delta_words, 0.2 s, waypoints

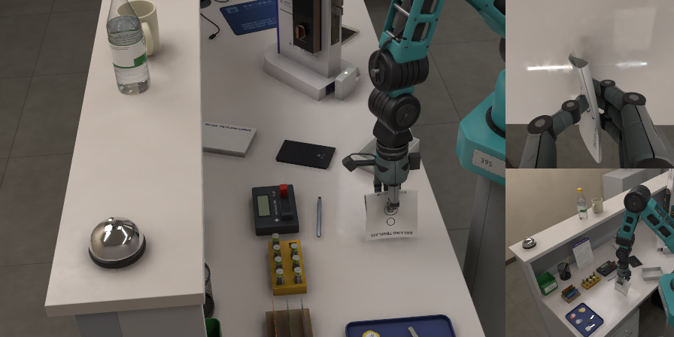R 213 1060 1170, 1 100 -7, -6 7 100, 0, tips 0 -7 119, 19 2 121, 0 7 123, -19 2 121. Camera 1894, -3 63 77, 100 5 0

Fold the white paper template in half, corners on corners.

R down 11 near 2 tipnear 10 tipright 1 open 1t500506498i500500499m500494498r500498500
